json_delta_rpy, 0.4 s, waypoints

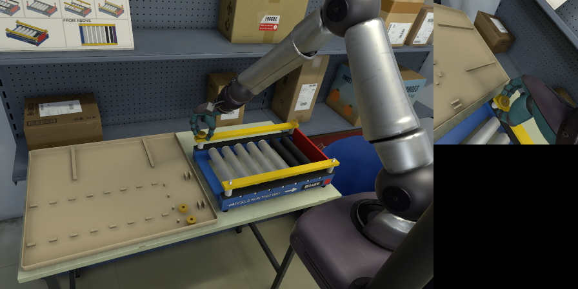R 607 184 126, -1 -1 -100, 90 44 -1, 34, tips 15 23 124, 24 71 125, 7 71 126, -10 40 66, -22 39 60. Base. Camera -156 539 710, 71 -38 -59, -39 -91 13

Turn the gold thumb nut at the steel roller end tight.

{"arm": {"position": {"x": 3.8, "y": -1.0, "z": 3.4}, "rotation": {"roll": 0.8, "pitch": -0.8, "yaw": 52.8}, "grip": 0.36, "thumb": {"thumb_x": 0.1, "thumb_y": -0.1, "thumb_z": 0.0}, "index": {"index_x": 0.0, "index_y": -0.1, "index_z": 0.9}, "middle": {"middle_x": -0.8, "middle_y": 0.9, "middle_z": -0.1}, "ring": {"ring_x": -0.1, "ring_y": 0.0, "ring_z": -0.6}, "little": {"little_x": 0.2, "little_y": -0.1, "little_z": 0.0}}, "base": {"forward": 0.0, "left": -0.3, "turn_left": 0.0}}
